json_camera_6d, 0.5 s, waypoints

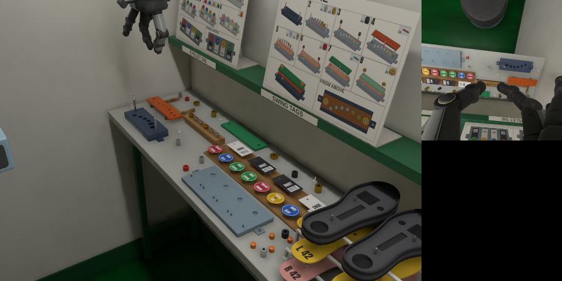R -175 -294 1321, 1 86 51, -58 -41 70, 23, tips 0 -25 175, 30 125 157, 0 22 178, -30 125 157. Base. Camera 783, -1 -86 -51
{"arm": {"position": [-0.175, -0.294, 1.321], "rotation": [-0.812, 0.306, -0.496, -0.583, -0.405, 0.704], "gripper": 0.023, "thumb": [0.000, -0.025, 0.175], "index": [0.030, 0.125, 0.157], "middle": [0.000, 0.022, 0.178], "ring": [-0.030, 0.125, 0.157]}, "base": [0.000, 0.000, 0.000]}

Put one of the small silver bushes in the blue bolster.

{"arm": {"position": [-0.174, -0.181, 1.387], "rotation": [-0.812, 0.306, -0.496, -0.583, -0.405, 0.704], "gripper": 0.023, "thumb": [0.000, -0.024, 0.176], "index": [0.030, 0.124, 0.156], "middle": [0.000, 0.021, 0.177], "ring": [-0.030, 0.124, 0.156]}, "base": [0.000, 0.000, 0.000]}
